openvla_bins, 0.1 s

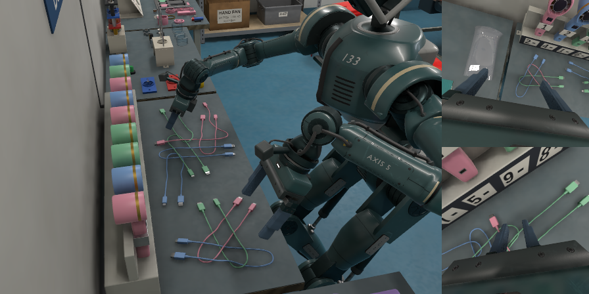R -164 -81 1412, -43 71 56, 12 -57 81, 30. L 70 121 824, -50 76 41, -21 -57 80, 110. Base. Camera 791, -1 -82 -57

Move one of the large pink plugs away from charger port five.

122 133 119 128 117 119 69 128 128 128 128 128 128 255 128 128 128
